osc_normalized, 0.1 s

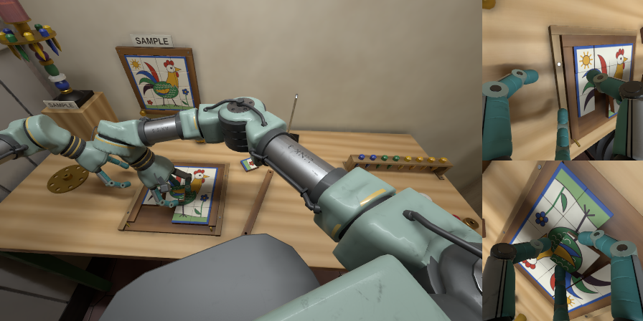R 485 27 62, -8 -35 -93, 21 91 -36, 49, tips 0 -27 144, 33 14 146, -33 14 146. L 623 166 68, 3 -54 -84, 5 -84 55, 77, tips 0 46 147, 40 -24 147, -41 -24 147. Base. Head -21 47. Camera 102 -26 567, 63 -25 -73, -36 -93 0

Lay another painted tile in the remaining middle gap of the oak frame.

[-0.014, 0.035, -0.008, -0.001, 0.000, -0.042, 0.52, 0.000, 0.000, 0.000, 0.000, 0.000, 0.000, 0.000, 0.000, 0.000, 0.000, 0.000, 0.000, 0.000, 0.000, 0.000, -0.08, 0.000, 0.000, 0.000, 0.000, 0.000, 0.000, 0.000, 0.000, 0.000, 0.000, 0.000, 0.000, 0.000, 0.000]
